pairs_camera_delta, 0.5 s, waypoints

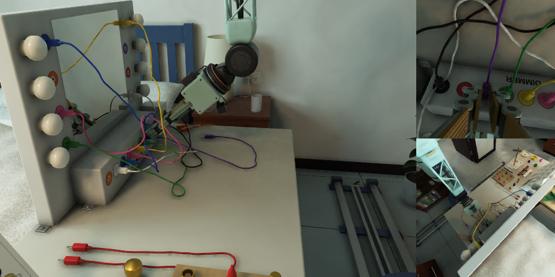R -158 -25 1037, -73 55 40, -18 41 -89, 12. Camera 479, -2 -91 -41

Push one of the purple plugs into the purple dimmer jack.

position x=-13 y=-1 z=+3 rotation rx=+0.1 ry=-0.3 rz=+0.5 grip=-12
